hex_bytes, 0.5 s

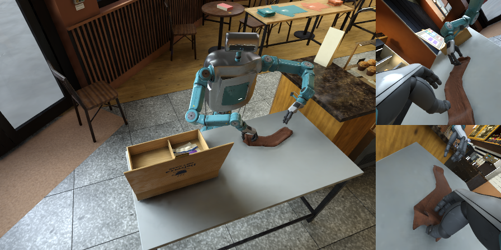R 396 1146 1013, 6 100 0, 99 -6 -8, 39, tips 15 17 125, 21 71 125, 4 71 125. L 650 1050 1090, -21 95 -22, 66 31 69, 45, tips 15 -17 124, 21 -77 125, 4 -77 125. Base. Camera 1162, -1 70 71, 100 2 0

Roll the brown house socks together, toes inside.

7FE8548007C0805800C7280085980380079E8038017A0807800800800800800800875800800800800800800800800800800800800
